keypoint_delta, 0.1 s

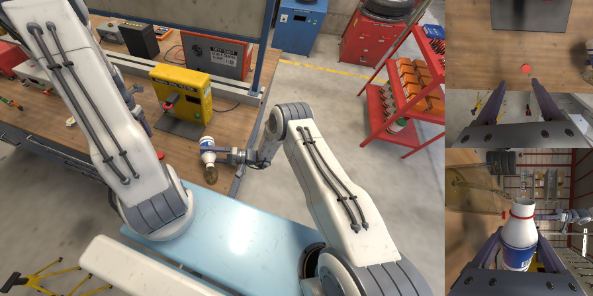R -78 624 386, -99 2 10, -1 -100 9, 64. L -318 543 436, 0 100 0, 97 0 -23, 56. Camera 707, 0 83 55, 100 0 0

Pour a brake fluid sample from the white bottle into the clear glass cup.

R500500500500493501500505499 L500500500
